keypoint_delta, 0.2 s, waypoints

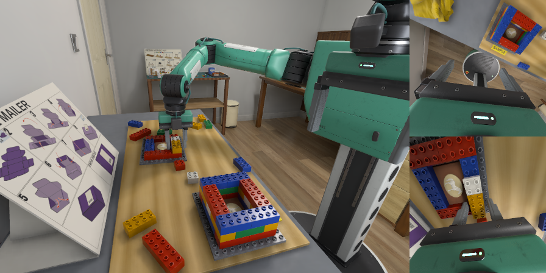R -92 339 653, 0 100 0, 98 0 21, 46. L 229 129 289, 0 100 0, -51 0 86, 110. Base. Camera 389, 1 42 91, 100 -3 0

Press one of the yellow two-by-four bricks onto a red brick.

R500490499500500500500499500 L500500500 B500500500
